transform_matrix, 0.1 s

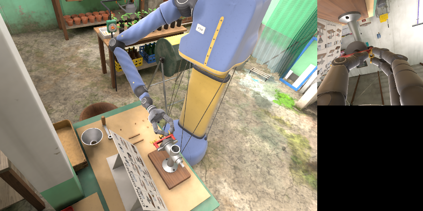R 644 139 1041, 33 94 -2, -89 32 32, 7, tips 0 -16 176, 15 13 177, -15 14 177. Base. Camera 1257 467 1964, -57 -39 -72, -64 76 9
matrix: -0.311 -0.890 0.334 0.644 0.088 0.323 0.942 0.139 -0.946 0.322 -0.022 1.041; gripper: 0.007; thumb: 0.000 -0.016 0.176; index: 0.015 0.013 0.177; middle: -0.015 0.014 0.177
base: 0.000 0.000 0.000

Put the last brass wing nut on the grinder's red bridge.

matrix: -0.676 -0.663 0.322 0.644 0.206 0.249 0.946 0.141 -0.708 0.706 -0.031 1.041; gripper: 0.000; thumb: 0.000 -0.008 0.173; index: 0.015 0.009 0.176; middle: -0.015 0.009 0.176
